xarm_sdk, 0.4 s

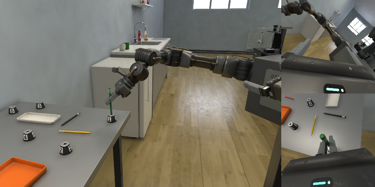R 752 -448 108, 71 -21 -67, -27 -96 1, 8. L 420 77 324, -28 -96 -7, -88 23 41, 110. Base. Camera 1007 449 486, -41 -85 -35, -90 43 0
right.set_servo_cartesian([752.4, -447.9, 107.8, 178.7, -48.0, -14.5])
right.set_gripper_position(64)
left.set_servo_cartesian([420.1, 77.4, 323.8, 99.6, -65.3, -25.2])
left.set_gripper_position(850)
base.move(0.0, 0.0, 0.0)

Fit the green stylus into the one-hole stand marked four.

right.set_servo_cartesian([754.2, -448.5, 151.7, 178.7, -48.0, -14.5])
right.set_gripper_position(1)
left.set_servo_cartesian([420.0, 77.6, 323.9, 99.6, -65.3, -25.2])
